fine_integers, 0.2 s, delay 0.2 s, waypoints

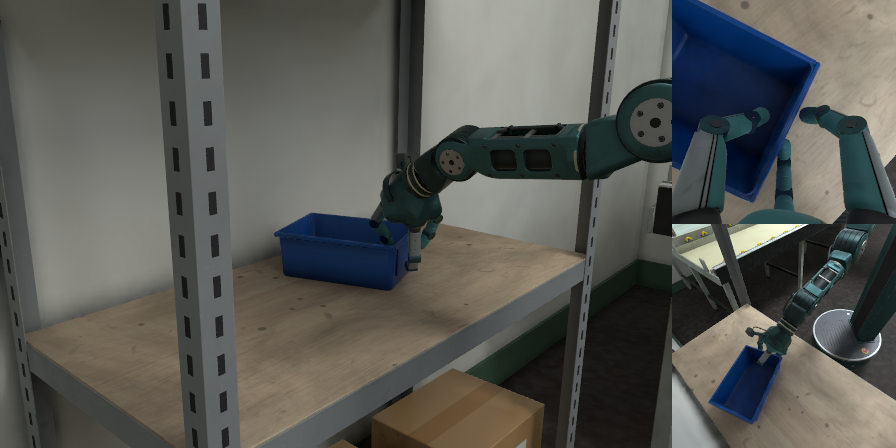R 574 439 56, 50 -4 -87, -42 -89 -20, 43, tips 0 -29 153, 26 15 152, -26 15 152. Camera -471 597 389, 96 -4 -27, -4 -100 0
57449,43875,5582,-28664,7147,-7755,4250,0,-2878,15259,2589,1494,15221,-2597,1499,15220

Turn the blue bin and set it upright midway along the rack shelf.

57425,43849,5637,-28663,7147,-7757,2264,0,-1706,15259,1717,1022,15225,-1725,1027,15224
